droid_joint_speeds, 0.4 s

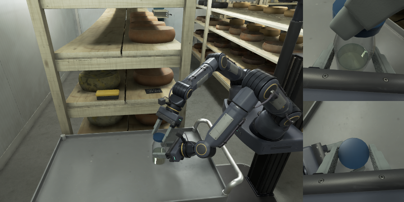R joints -39 73 0 39 -22 46 11, 648 240 1000, 48 33 -81, 58 -82 0, 58. L joints 10 47 -16 93 100 45 -144, 646 241 918, 74 -52 -43, -57 -82 0, 68. Torso joints 519. Camera 752 930 1569, -9 -87 -49, -100 10 0

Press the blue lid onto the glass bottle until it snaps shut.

[0.02, 0.18, 0.04, -0.34, 0.05, 0.34, -0.10, 0.56, 0.00, 0.00, 0.00, 0.00, 0.00, 0.00, 0.00, 0.48, 0.000]
